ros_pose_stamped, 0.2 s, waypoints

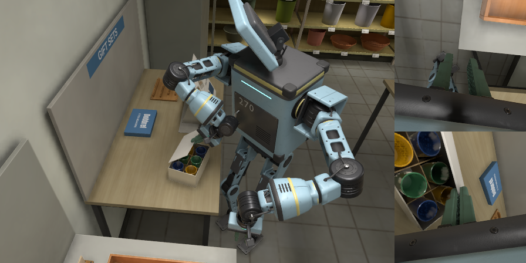R 339 -121 199, 38 -63 -68, 35 -58 73, 2. L 494 346 157, 0 0 -100, 63 -78 0, 24. Base. Camera 972 650 1162, -48 -57 -67, -78 63 2
right_pose: {position: {x: 0.3389, y: -0.1214, z: 0.1994}, orientation: {x: 0.884, y: 0.245, z: 0.106, w: 0.385}}
right_gripper: {position: 0.0017}
left_pose: {position: {x: 0.4940, y: 0.3465, z: 0.1572}, orientation: {x: 0.943, y: 0.333, z: 0.000, w: 0.000}}
left_gripper: {position: 0.0237}
base: {forward: 0.0000, left: 0.0000, turn_left: 0.000}

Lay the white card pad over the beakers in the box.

right_pose: {position: {x: 0.3390, y: -0.1113, z: 0.1993}, orientation: {x: 0.881, y: 0.242, z: 0.109, w: 0.391}}
right_gripper: {position: 0.0000}
left_pose: {position: {x: 0.4939, y: 0.3459, z: 0.1577}, orientation: {x: 0.942, y: 0.337, z: -0.002, w: 0.001}}
base: {forward: -0.0003, left: -0.0003, turn_left: 0.000}
